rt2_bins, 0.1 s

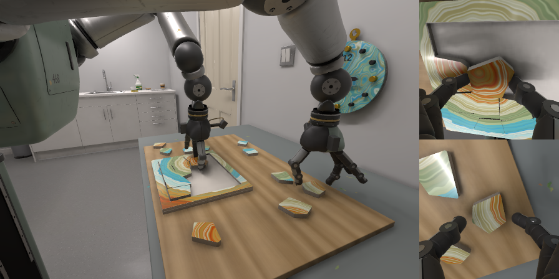R 673 -196 49, 1 0 -100, 92 -39 1, 60, tips 0 -40 145, 23 102 130, 0 38 147, -23 102 130. L 436 48 48, 0 15 -99, -10 -98 -15, 49, tips 0 35 145, 23 -91 137, 0 -32 147, -23 -91 138. Base. Camera 268 -501 305, 34 89 -31, 93 -36 -2

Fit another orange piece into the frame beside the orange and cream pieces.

0 128 128 128 128 128 128 132 128 128 128 128 128 128 128 128 128 128 128 128 128 129 128 130 128 126 186 128 128 128 128 128 128 128 128 128 128 128 128 128 128 128
